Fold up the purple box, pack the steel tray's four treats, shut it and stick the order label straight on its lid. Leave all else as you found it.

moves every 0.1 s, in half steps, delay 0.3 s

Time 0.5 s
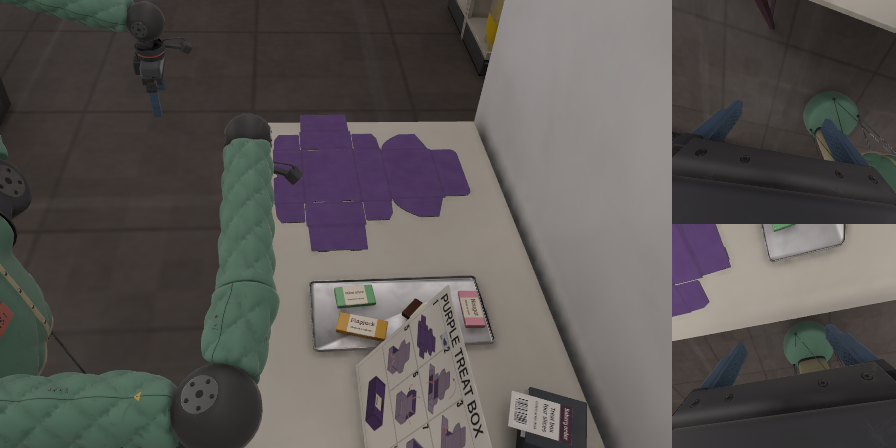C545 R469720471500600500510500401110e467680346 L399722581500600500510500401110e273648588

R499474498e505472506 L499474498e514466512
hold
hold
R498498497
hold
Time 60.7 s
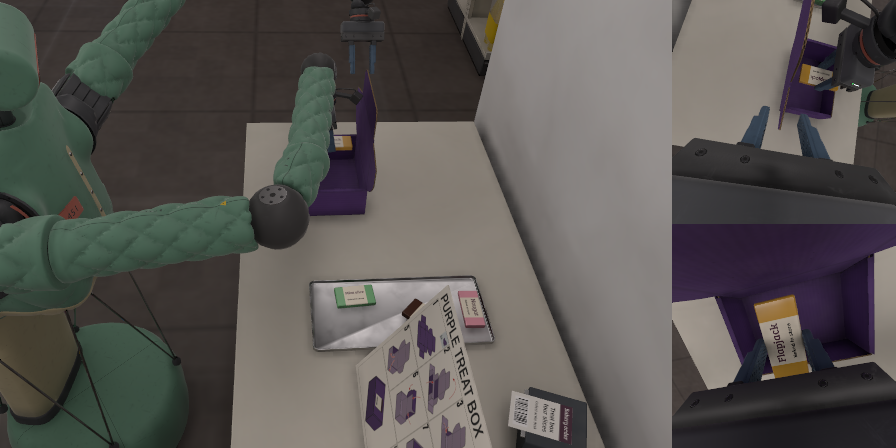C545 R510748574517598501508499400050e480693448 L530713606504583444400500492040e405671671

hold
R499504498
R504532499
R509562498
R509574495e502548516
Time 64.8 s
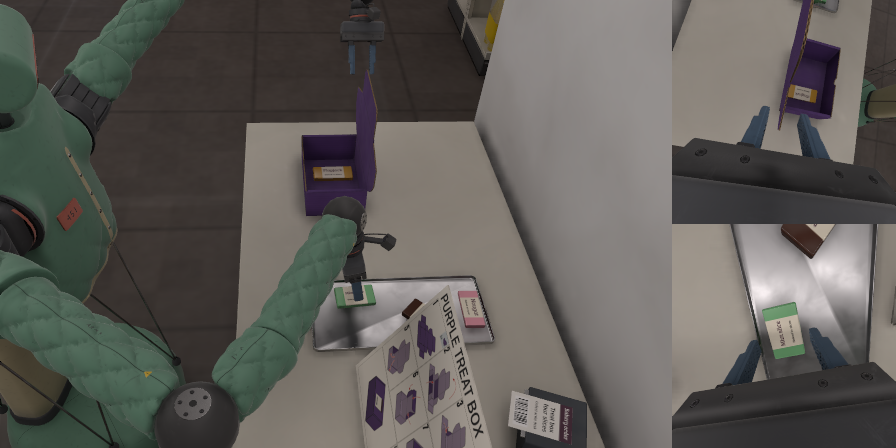C545 R524764466517598502514500401069e457704352 L530713606504583444400500492040e404672671

R496542495
R499534498
R497522500
R497510500
R499502498
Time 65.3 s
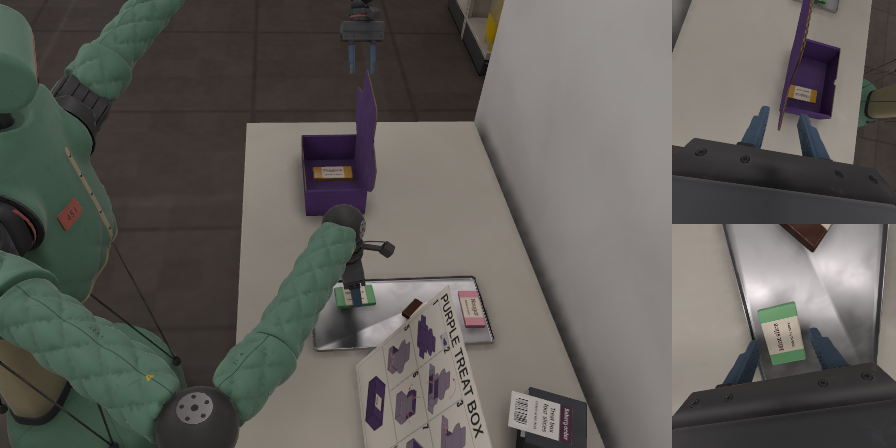C545 R524772465517599502514500401069e457708352 L530713606504583444400500492040e404672671

hold
hold
R499496498500500500497
R497496500
hold
R497498500500500500497
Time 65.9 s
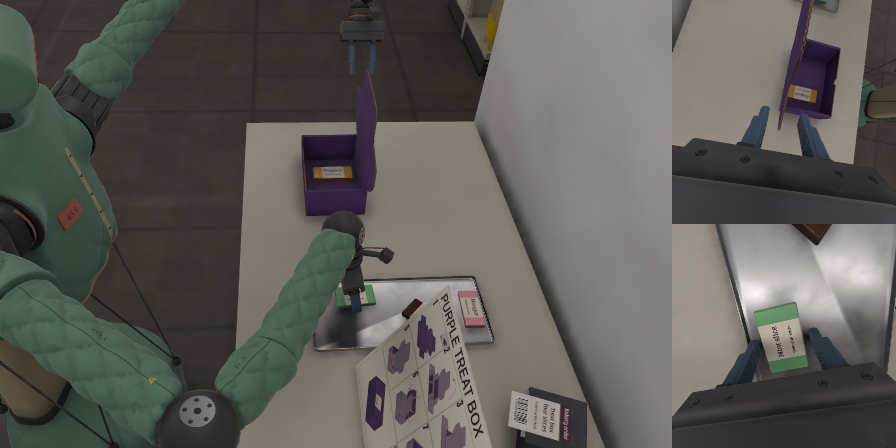C545 R524774466517599502514500401069e457709352 L529713606504583444400500492040e404672671

hold
R499498498502500499497
hold
R499496498500500500497
hold
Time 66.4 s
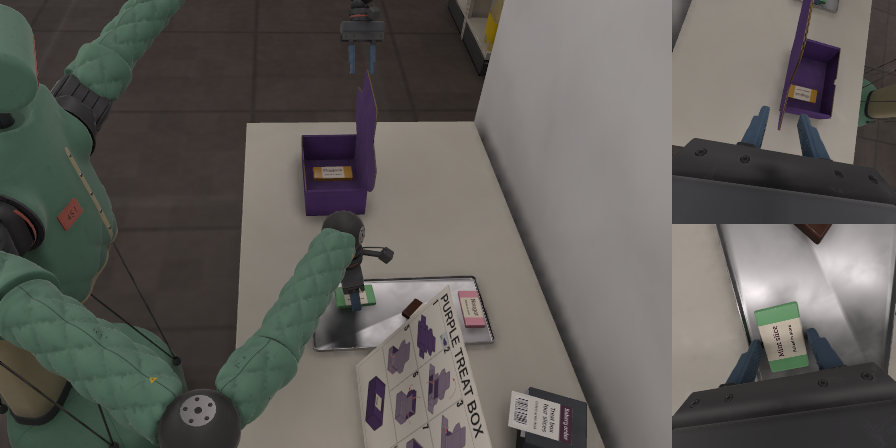C545 R524774466517598502514500401060e457710352 L530713606504583444400500492040e404672671

R497498500500500500497
hold
R498498497500500500497
hold
R499498498500500500497
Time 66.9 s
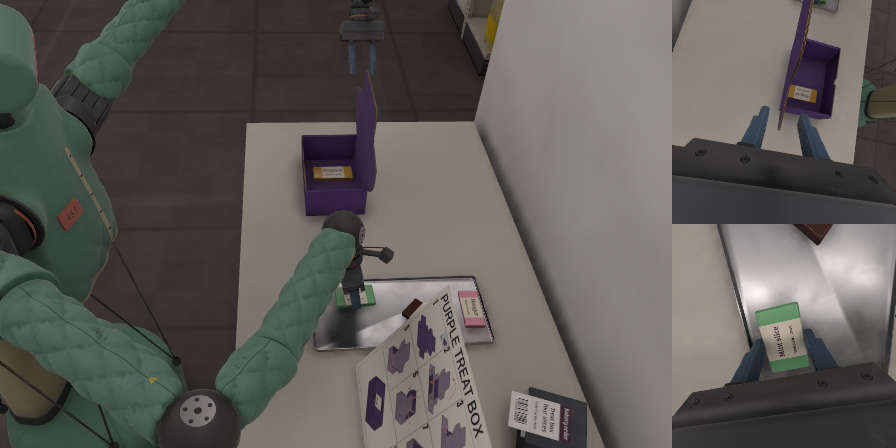C545 R524774466517598502514500401055e458710352 L530713606504583444400500492040e404672671

hold
R499498498500500500497
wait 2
R495464509e509482515 Le515498493
R492436529e518470526
R482438572500502500500e537474557 Le515496493
R472464610500502500500e553488588
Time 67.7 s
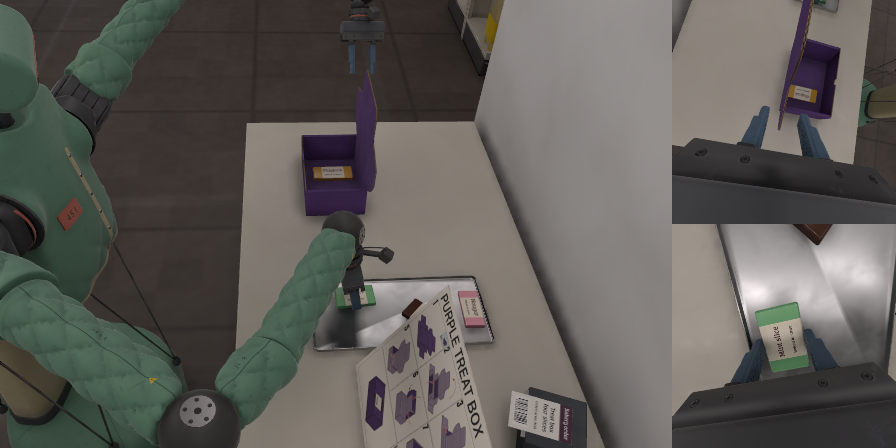C545 R524772467517599502514500401055e458708352 L530713606504583444400500492040e404672671

R469472630e559492609
R471464629500502500500e553486608
R469458626e549486612
R469448623502502499500e543480614
R470440617e536470614
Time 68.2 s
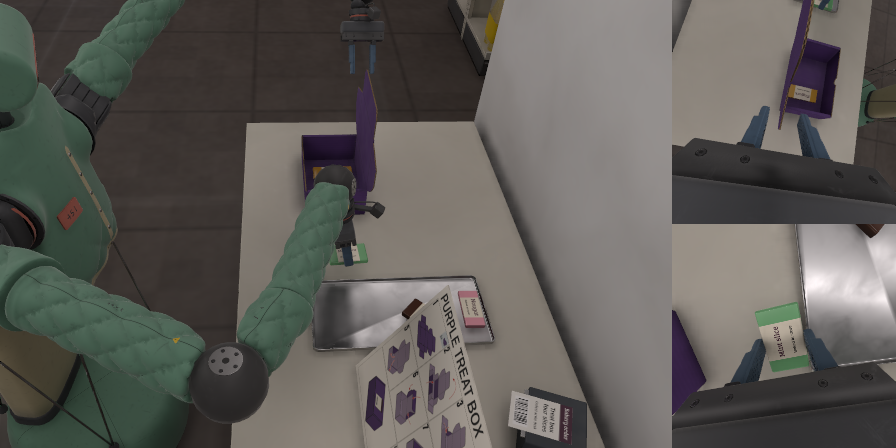C545 R518761495517599502512499401055e470701373 L530714606504583444400500492040e404672671

R473432612502502499500
R479428613
R485436611500502500500
R494470613500504500500e516486622
R503510612e514508626
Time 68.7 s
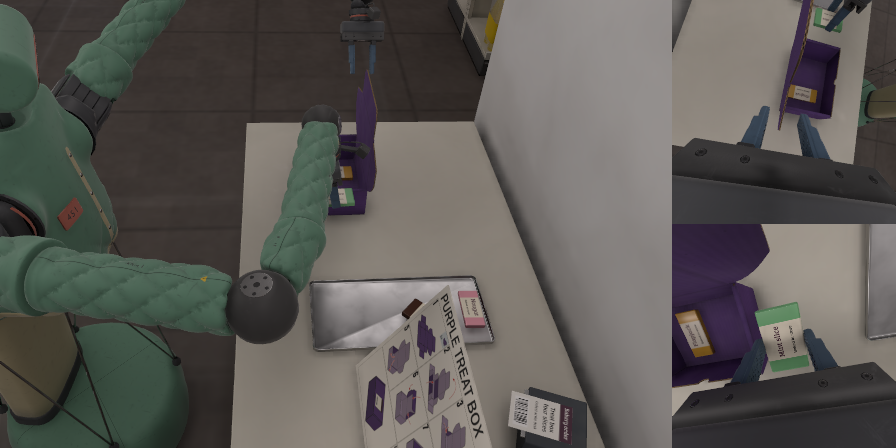C545 R511745528517598502510500401055e478692402 L529713606504583444400500492040e404672671

R504538590502502499500e510528598
R504550560
R504532528
R499510506
hold
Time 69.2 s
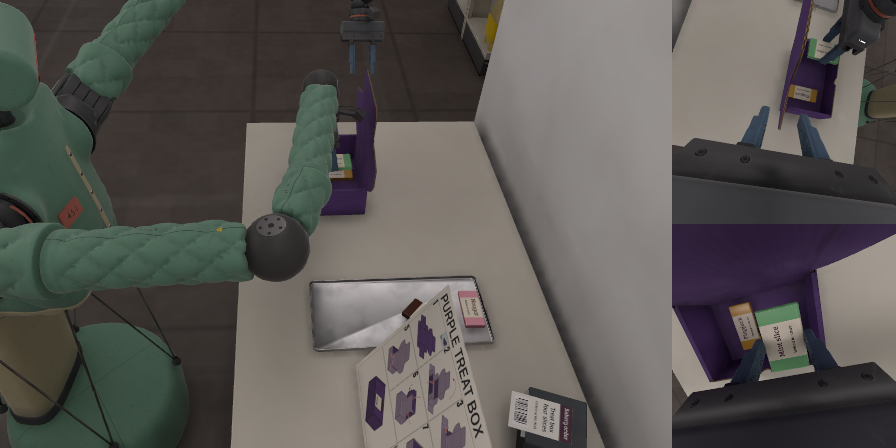C545 R512748554517599501508500400055e481693428 L530714606504583444400500492040e405672671

hold
R503532498
R509566498
R509576498e504546515
R504568499
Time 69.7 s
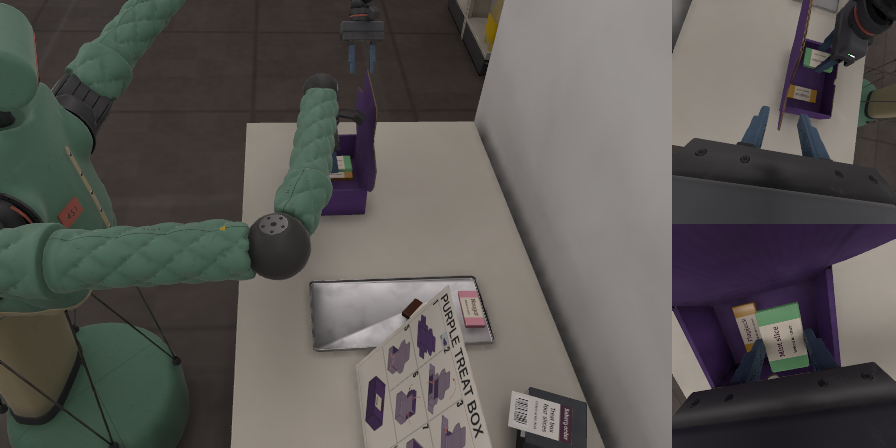C545 R512752555517598501508500400055e481696429 L529713606504583444400500492040e404672671

R500556497
R498546497
R498534497
R499526498500500500510
R497514500
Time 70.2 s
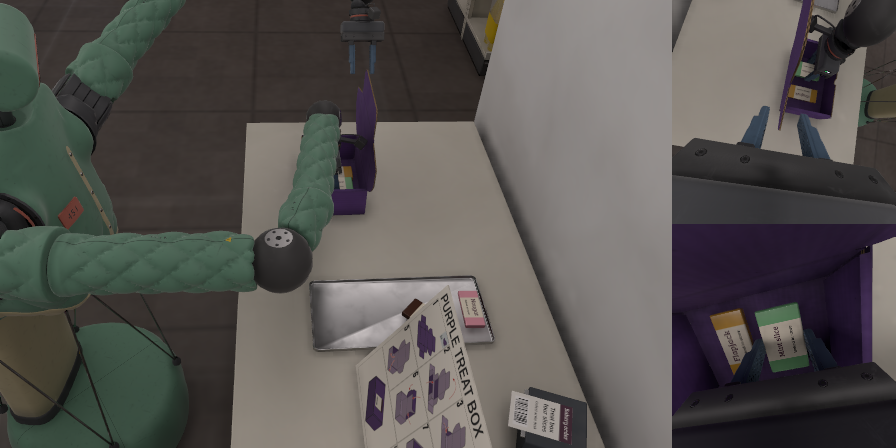C545 R514771555517598501508500400055e482705430 L529713606504583444400500492040e404672671

R497502500
hold
hold
hold
R496454498e500480513
R491410495e499458508
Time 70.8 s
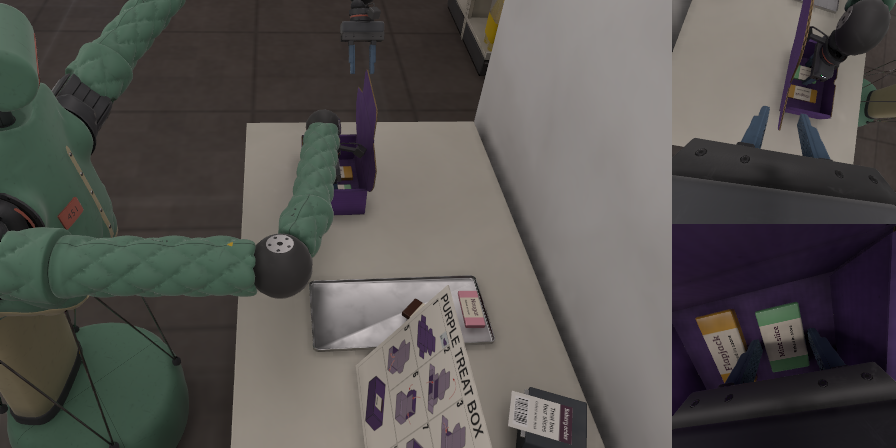C545 R514775555517598501508500400065e482708430 L529713606504583444400500492040e404672671

R485388481500502500500e497450490
R485396461500506500506e496454475
R497422424500516500500e494466444
R509466391500526500500e493492419
R527492375500528500500e491508411
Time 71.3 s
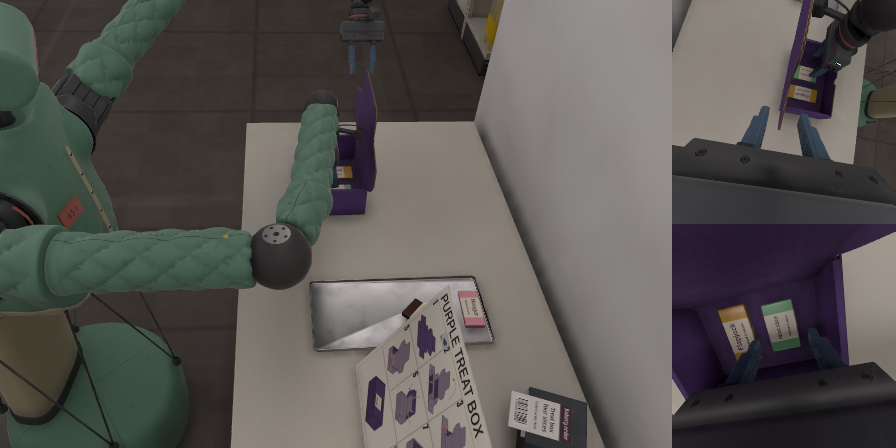C545 R512754551518598501506500400065e481695425 L529713606504583444400500492040e404671671

R537506375500524500500e488514410
R544514380498520501500e486518417
R549516384498520501500e484516424
R553518385500518500500e483520429
R557520387500516500500e482522435
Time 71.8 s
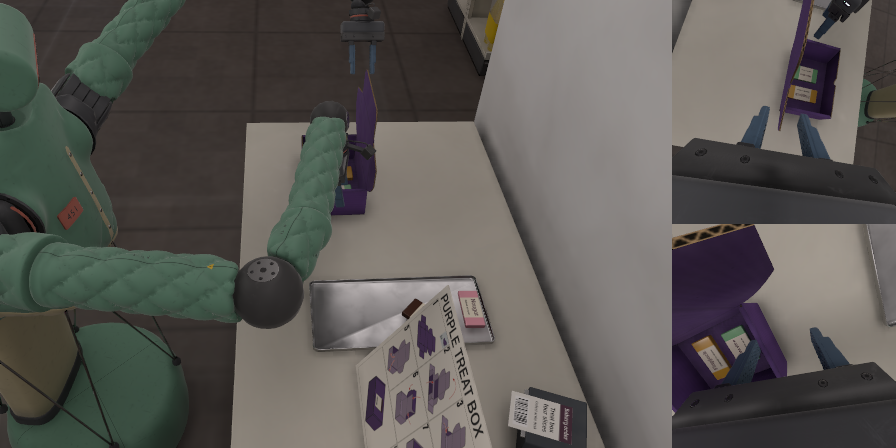C545 R519751520517598497484500401071e478695399 L530713606504583444400500492040e404672671

R561522387500516500500e482520441
R562522391500518500500
R565520394499518498500
R567520397499518498500
R570518395500518500500e489516473
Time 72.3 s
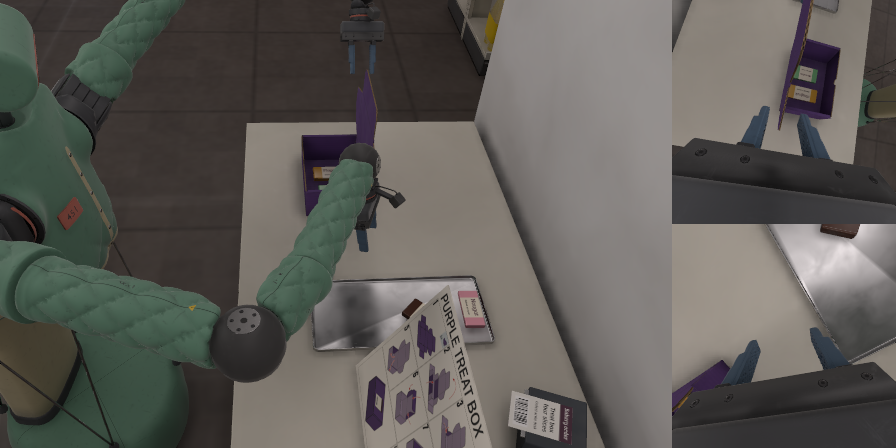C545 R536758489516599495468500405071e471698378 L529713606504583444400500492040e404672671

R571514396500520500500
R574508397499526498500
R572504406499530498500
R557504430500532497500
R535506457502530499500e511510517
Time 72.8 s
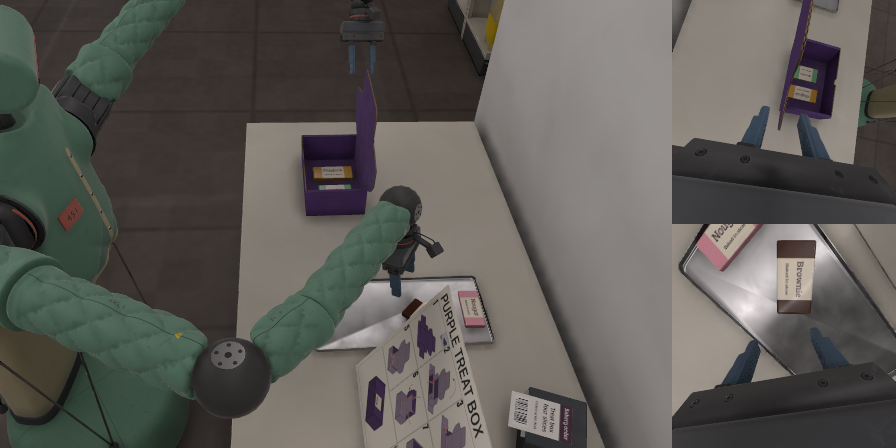C545 R555763462514599491450499413071e467702368 L530713606504583444400500492040e404672671

R515504481500518500500
hold
hold
hold
hold
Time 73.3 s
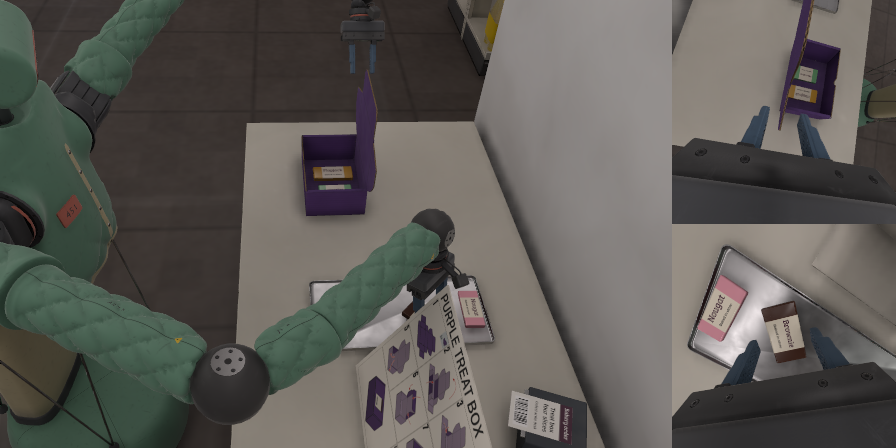C545 R564765451512599488433500425071e467703368 L529714606504583444400500492040e404671672

hold
R497516502500504500500
R495534504500506500500
R497542502
R499534498
R497522500
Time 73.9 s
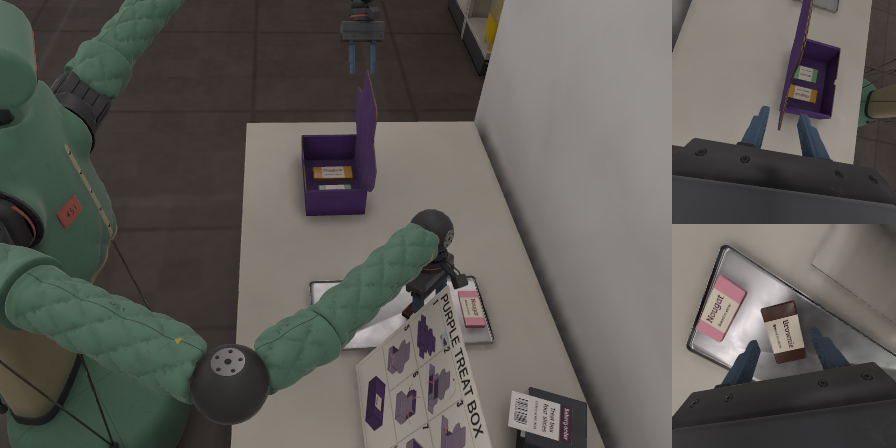C545 R564767452512599488432500426071e467705368 L529713606504583444400500492040e404671671

R497510500
hold
hold
R498496497500500500497
hold
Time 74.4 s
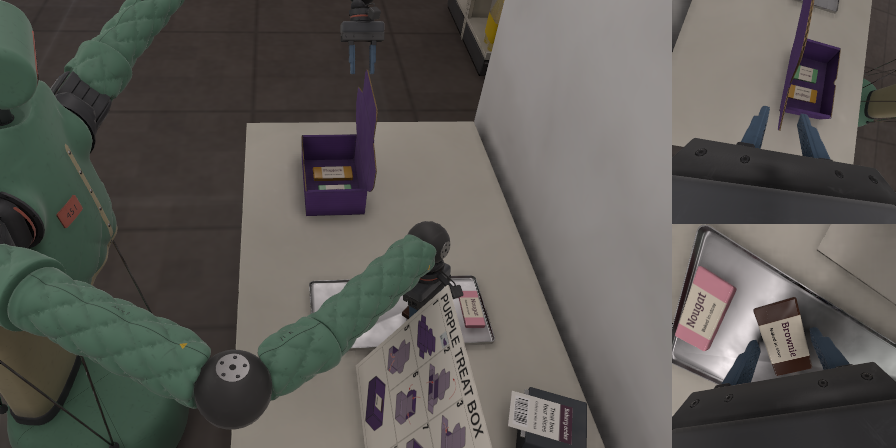C545 R564774452512599488432500427071e468708369 L529713606504583444400500492040e404671671

hold
R497498500500500500497
hold
R499498498500500500497
hold
R499496498502500499497
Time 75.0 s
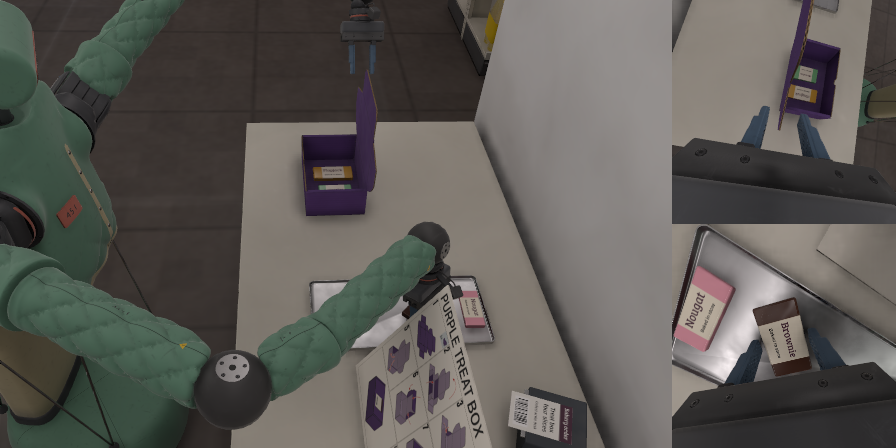C545 R564775452512599488432499427065e468708369 L530713606504583444400500492040e404671671

hold
R496496498500500500497
hold
R499498498500500500497
R499498498
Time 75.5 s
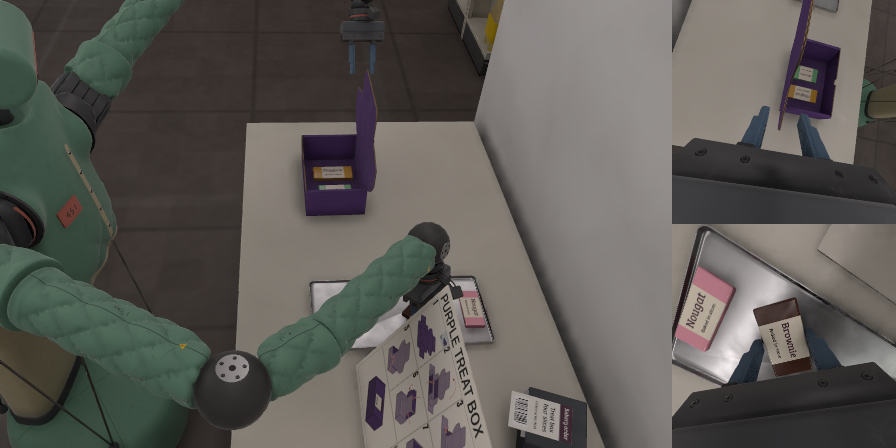C545 R564774452513599488432500427056e467708368 L530713606504583444400500492040e404671671

R499498498500500500497
hold
R497498500500500500497
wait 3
R492460503e505484514
R479428516500496500500e504464512
R451426548500480497500 Le517496492
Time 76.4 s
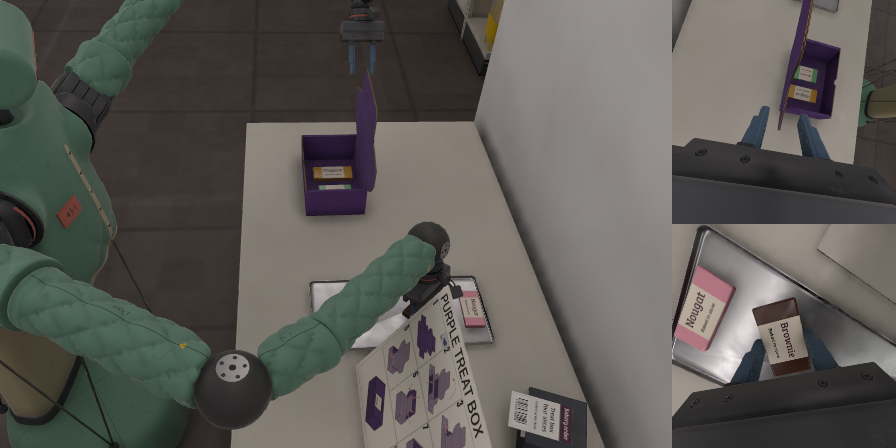C545 R564774452512599488432500427055e468708369 L530713606504583444400500492040e404671671

R420448580500466500500e508484517
R409452598500466500500e514490527
R411466597500474500500e517496535
R416458601500478500500e521484547
R415458606501480502500e524484557
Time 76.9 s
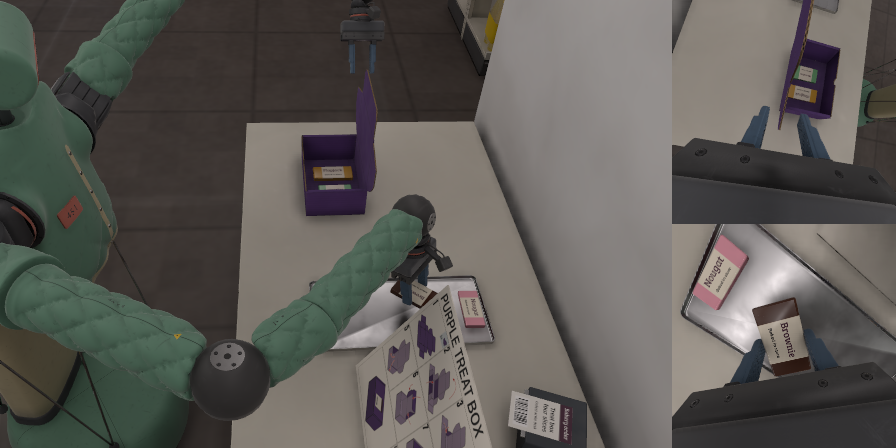C545 R552760465515598490445500417055e467700369 L529713606504583444400500492040e404672672

R419456608501482502500
R424458607501482502500
R428460609500482500500
R430462615500482500497e528482592
R436466616500482500500e527484600
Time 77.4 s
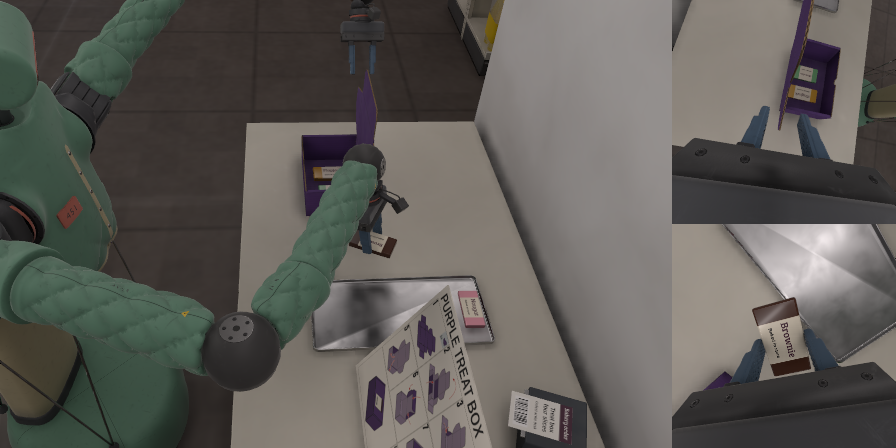C545 R530750493516598493462500407055e472694382 L530713606504583444400500492040e404671671

R438468622501482502500e525488607
R447474625501482502500e523496614
R455480628502480499500e519498622
R465488634502478499500e514502626
R475498634500478500500e509510632
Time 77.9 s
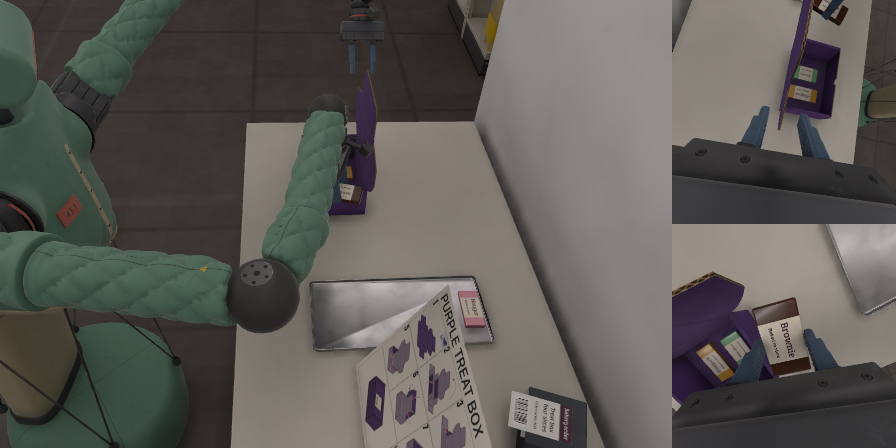C545 R513741526517598496479499402055e479688407 L529713606504583444400500492040e404671671

R492514630500474500500e505524633
R506530622502474499500e499530622
R515542597502480499500e497538606
R520542565502490499500e496538579
R515526532502496499500e497528548
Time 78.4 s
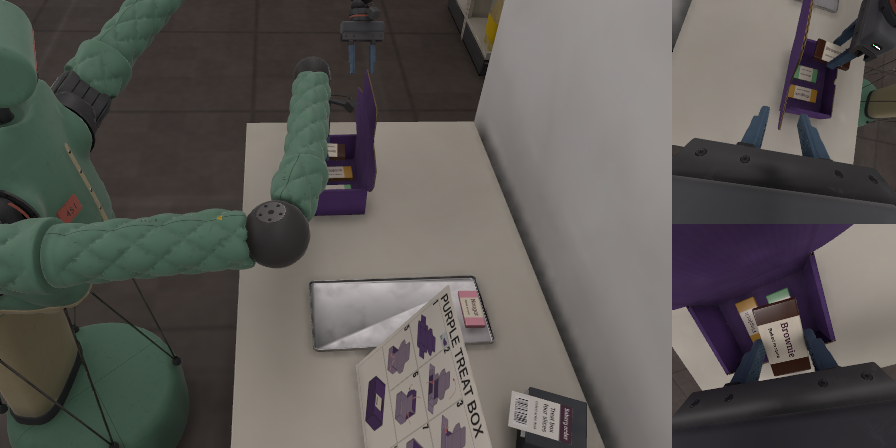C545 R507742562517599499501499400055e480690440 L529713606504583444400500492040e405670671

R505506506e498514524
hold
hold
hold
hold
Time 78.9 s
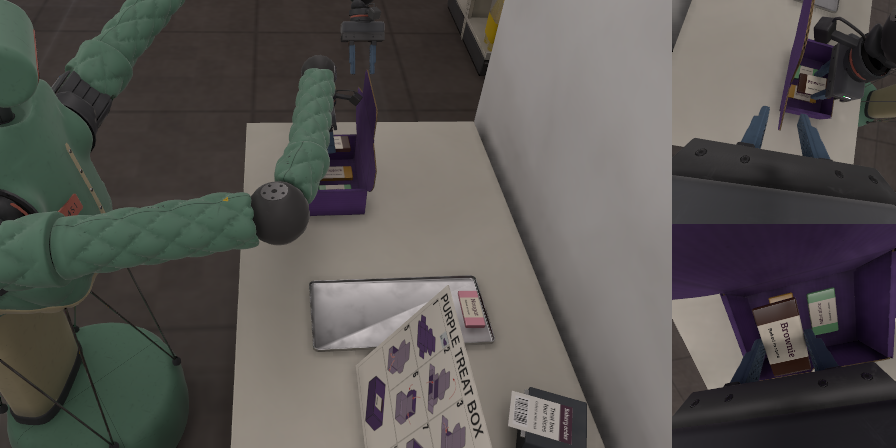C545 R510750575517598501508499400055e480693449 L530713606504583444400500492040e404670671

hold
R500496497
R499496496
hold
hold
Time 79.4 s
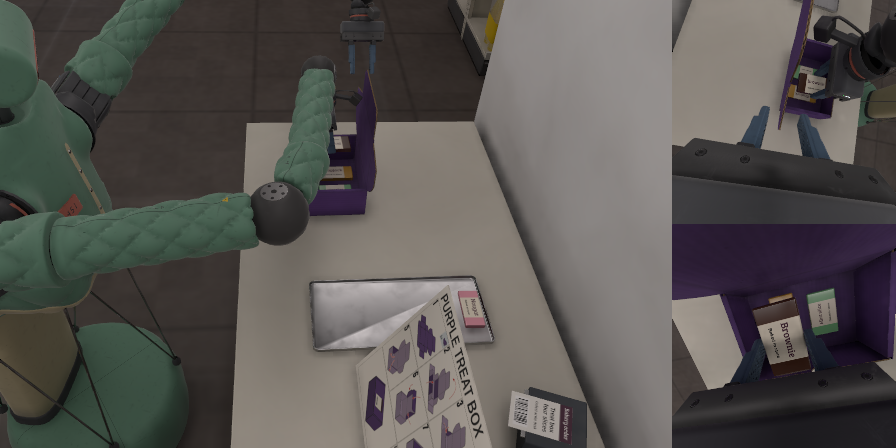C545 R510750575518598501508500400055e480694449 L530713606504583444400500492040e404670671

hold
R504528499
R510558497
R509568498
R503558498e501542517
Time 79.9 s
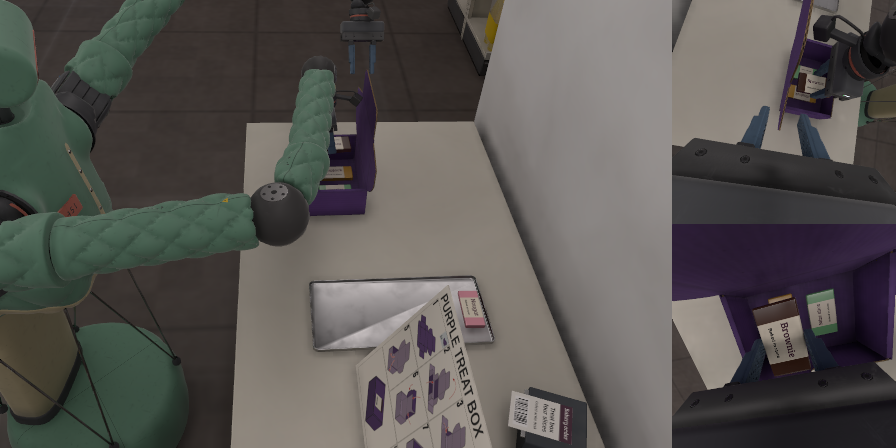C545 R511752575518598501508500400055e480695449 L529713606504583444400500492040e405670671

R499546498e499534516
R498536497e499530516
R496526498e499524511
R496524498500500500510e498524514
R499512498e501516514
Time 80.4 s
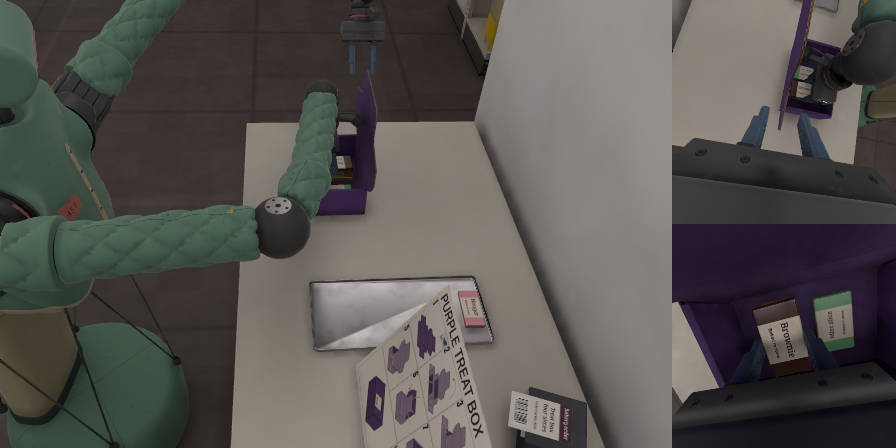C545 R513768575518598501508500400055e481704449 L530713606504583444400500492040e404670671

hold
hold
hold
hold
hold
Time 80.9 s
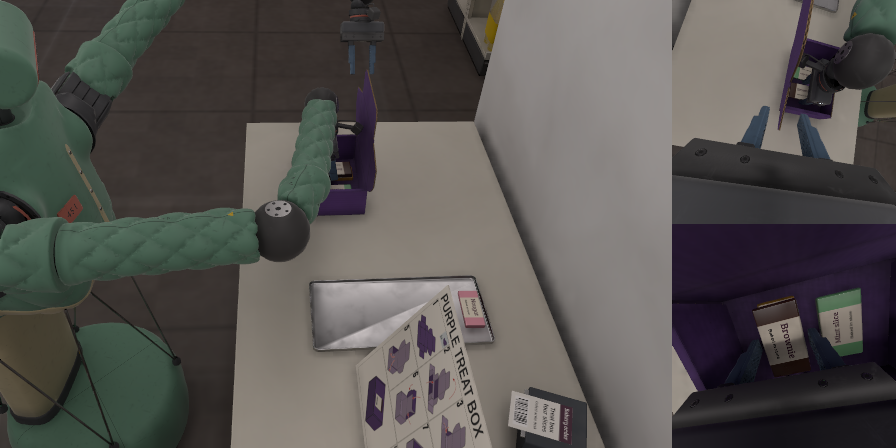C545 R513771575517598501508499400065e481705450 L530713606504583444400500492040e405671671

hold
hold
hold
R496496498
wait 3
R493450498
R488406491
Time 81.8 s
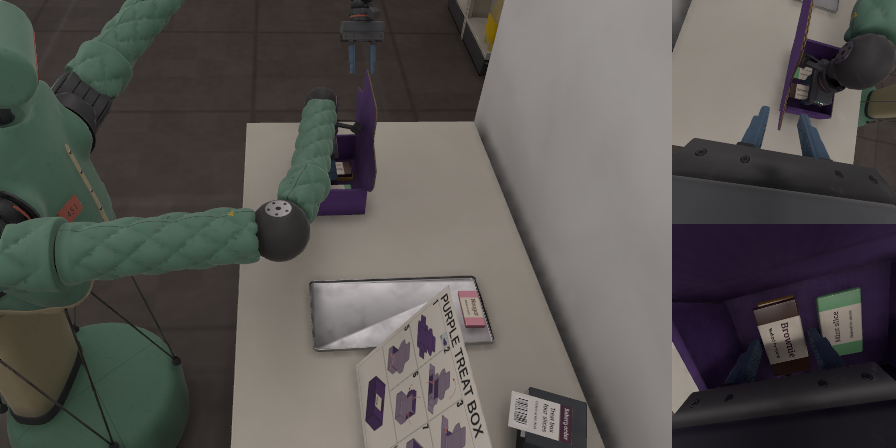C545 R512771575517598501508499400065e481705450 L529713606504583444400500492040e404671671

R490398455500502500500e501452466
R495420412500506500496e505462428
R505442379500516500500e505478402
R511466367501526502500e502492395
R517478362501532502500e497494391
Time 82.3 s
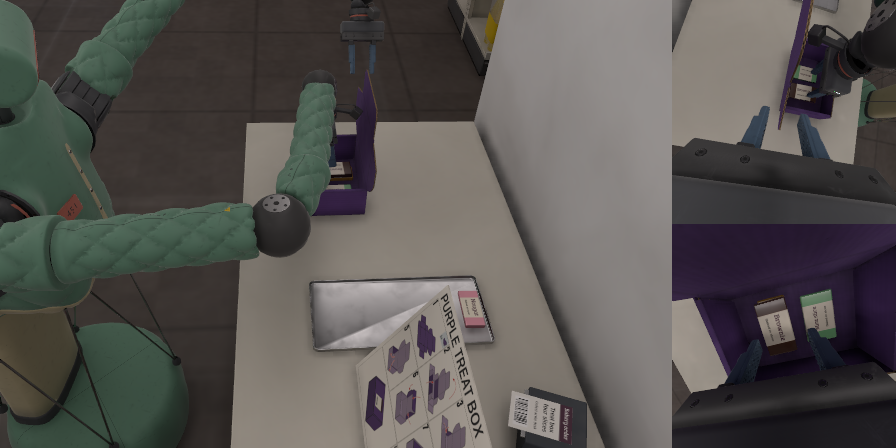C545 R511753566518598501506500400065e481695439 L529713606504583444400500492040e405670671

R522484362498534501500e492496395
R524488365498532501500e488502400
R531492364498534501500e484504401
R541496364500536500500e482508408
R549500371500536500500e481512421
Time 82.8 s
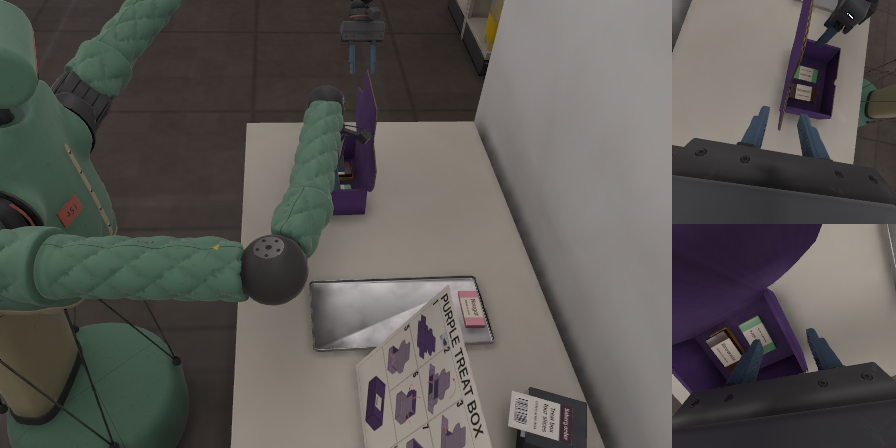C545 R516747530517598496478500402061e479691408 L529713606504583444400500492040e404671671

R560506375498538501500e482516431
R569510383498542501500e485518448
R582516393499544498500e491516469
R596520402499548498500e497520487
R604524419500550500500e507522512
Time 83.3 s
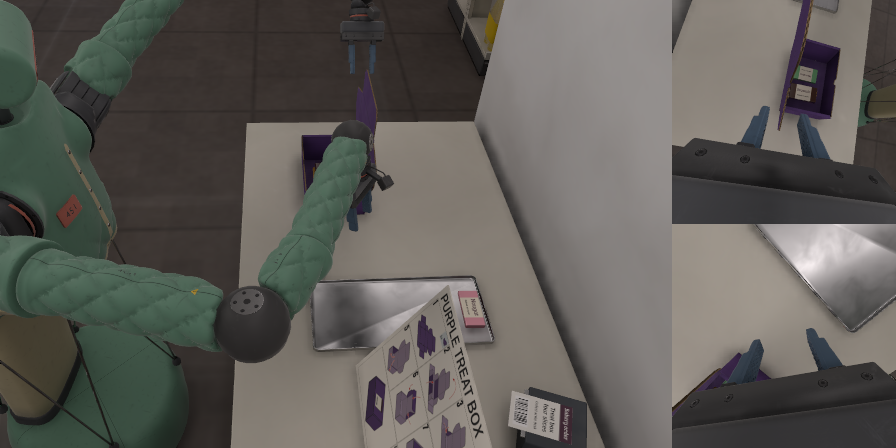C545 R531748495514599491445500416061e473693384 L529713606504583444400500492040e404671671

R612526428500552500500
R614524442499552498500
R620524442499558498500e526530569
R617524442499564498500e525524582
R606524441500564497500
